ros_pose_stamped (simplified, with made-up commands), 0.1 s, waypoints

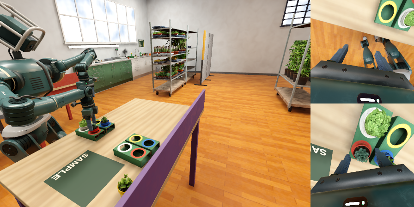R 413 -125 81, -1 2 -100, -9 100 3, 73. L 316 120 178, 0 0 -100, -48 -87 0, 80. Base. Camera 765 -913 501, 3 93 -36, 100 -5 -4
right_pose: {position: {x: 0.4133, y: -0.1255, z: 0.0813}, orientation: {x: 0.047, y: -0.999, z: -0.012, w: 0.003}}
right_gripper: {position: 0.0726}
left_pose: {position: {x: 0.3160, y: 0.1200, z: 0.1777}, orientation: {x: 0.968, y: -0.250, z: 0.001, w: 0.002}}
left_gripper: {position: 0.0800}
base: {forward: 0.0000, left: 0.0000, turn_left: 0.000}

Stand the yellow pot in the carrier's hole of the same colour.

right_pose: {position: {x: 0.4133, y: -0.1255, z: 0.1313}, orientation: {x: 0.042, y: -0.999, z: -0.012, w: 0.002}}
left_pose: {position: {x: 0.3169, y: 0.1211, z: 0.1778}, orientation: {x: 0.968, y: -0.251, z: 0.000, w: 0.003}}
base: {forward: 0.0001, left: 0.0000, turn_left: 0.000}
